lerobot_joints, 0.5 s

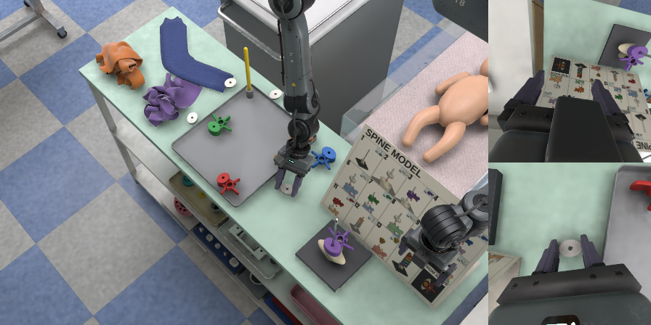R joints 33 39 -109 69 10 -22 -95, 383 -262 19, 47 15 -87, 30 -95 0, 42. L joints -7 -1 -6 106 -13 -99 19, 388 182 236, 0 0 -100, 0 -100 0, 94. Torso joints 716. Base. Camera 949 312 1504, -31 -42 -85, -73 68 -7
{"right_j1.pos": 33.4, "right_j2.pos": 38.8, "right_j3.pos": -109.1, "right_j4.pos": 68.9, "right_j5.pos": 10.2, "right_j6.pos": -21.5, "right_j7.pos": -95.4, "right_grip.pos": 45, "left_j1.pos": -6.7, "left_j2.pos": -1.5, "left_j3.pos": -5.8, "left_j4.pos": 105.5, "left_j5.pos": -13.5, "left_j6.pos": -99.3, "left_j7.pos": 18.9, "left_grip.pos": 100, "t1.pos": 716.0, "forward.pos": 0.0, "left.pos": 0.0, "turn_left.pos": 0.0}

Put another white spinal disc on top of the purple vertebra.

{"right_j1.pos": 35.3, "right_j2.pos": 42.4, "right_j3.pos": -108.7, "right_j4.pos": 76.3, "right_j5.pos": 8.9, "right_j6.pos": -25.2, "right_j7.pos": -96.1, "right_grip.pos": 34, "left_j1.pos": -6.7, "left_j2.pos": -1.5, "left_j3.pos": -5.8, "left_j4.pos": 105.5, "left_j5.pos": -13.5, "left_j6.pos": -99.3, "left_j7.pos": 18.9, "left_grip.pos": 100, "t1.pos": 716.1, "forward.pos": -0.2, "left.pos": 0.2, "turn_left.pos": 0.0}
